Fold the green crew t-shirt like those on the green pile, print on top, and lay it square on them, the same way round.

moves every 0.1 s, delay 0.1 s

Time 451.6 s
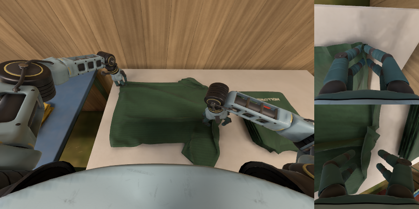C558 R574625305541591494590459487049t519467631i519533631m481532631r481467631e616573267 L441634382509597521501479598000t519500629i519488633m481493632r481504631e413551303 E500558

R505526497
R504518498
hold
R500503499
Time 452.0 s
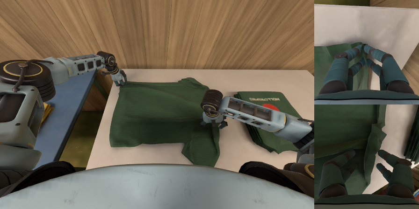C558 R575633305542591493590458486049t519467631i519533631m481532631r481467631e616574267 L441634382509597521501479598000t519500629i519488633m481493632r481504631e413551303 E500558

hold
hold
hold
R505499497
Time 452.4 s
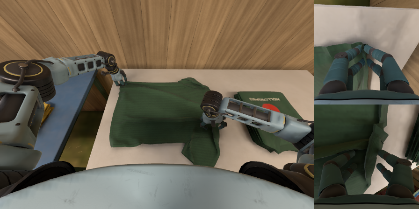C558 R575634305541591493590458486049t519467631i519533631m481532631r481467631e616574267 L441634382509597521501479598000t519500629i519488633m481493632r481504631e413551303 E500558

R510499494
R514498492
R515498492
R515499493
